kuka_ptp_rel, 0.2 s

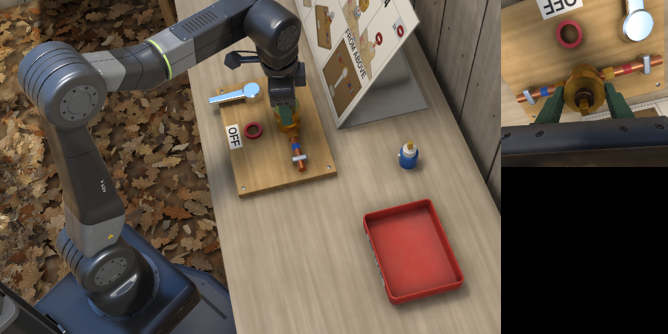R joints 6 22 77 0 80 41, 518 -115 76, 1 0 -100, 73 68 0, 56. Torso joints 260. Base. Camera 3 -698 1090, 30 45 -84, 68 -72 -14

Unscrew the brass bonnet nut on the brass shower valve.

PTP_REL {A1 -0.21, A2 0.09, A3 -0.06, A4 -0.39, A5 0.14, A6 -24.52}
GRIP(45.9)
